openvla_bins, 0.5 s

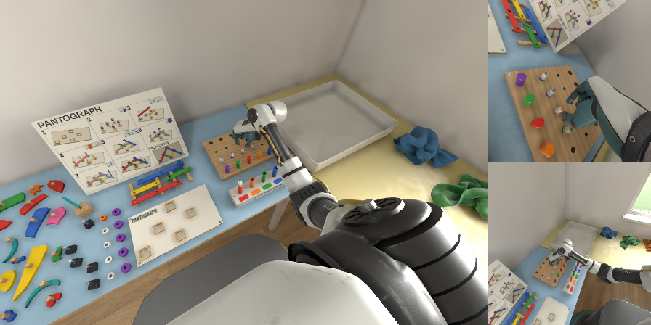R -6 -79 811, -1 57 82, -91 -34 23, 10, tips 15 30 124, 15 65 125, 6 43 74, -10 40 66, -21 39 59. Base. Head -29 54. Camera 702, 1 -57 -82

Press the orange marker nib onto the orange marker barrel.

127 143 150 128 128 128 11 128 130 128 128 125 128 128 128 128 128 128 128 128 128 128 128 128 128 128 128
